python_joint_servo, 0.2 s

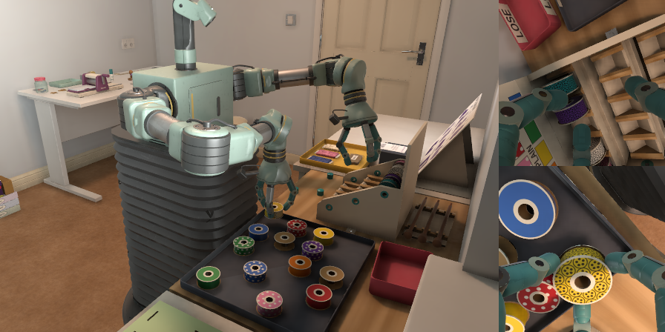R joints 91 26 -96 123 118 -99 20, 382 -61 59, 0 4 -100, -29 96 4, 48, tips 0 -32 146, 28 16 146, -28 16 146. L joints 99 35 -85 103 110 -92 102, 575 104 200, 39 -23 -89, -92 -14 -37, 52, tips 0 53 147, 21 -12 147, -22 -13 147. Torso joints 234. Base. Camera 862 -910 594, -51 77 -39, 83 55 1
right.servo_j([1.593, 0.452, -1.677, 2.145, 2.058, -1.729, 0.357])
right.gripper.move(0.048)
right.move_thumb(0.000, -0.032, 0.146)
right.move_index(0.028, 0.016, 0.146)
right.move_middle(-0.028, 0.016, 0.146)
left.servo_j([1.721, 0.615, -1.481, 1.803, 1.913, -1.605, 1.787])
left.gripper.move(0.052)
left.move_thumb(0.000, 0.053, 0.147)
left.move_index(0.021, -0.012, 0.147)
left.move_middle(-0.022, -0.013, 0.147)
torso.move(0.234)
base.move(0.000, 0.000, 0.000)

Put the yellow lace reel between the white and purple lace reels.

right.servo_j([1.555, 0.564, -1.499, 2.089, 2.098, -1.634, 0.146])
right.gripper.move(0.034)
right.move_thumb(0.000, -0.022, 0.143)
right.move_index(0.015, 0.008, 0.142)
right.move_middle(-0.016, 0.009, 0.142)
left.servo_j([1.631, 0.715, -1.397, 2.097, 1.774, -1.409, 1.978])
left.move_index(0.020, -0.011, 0.147)
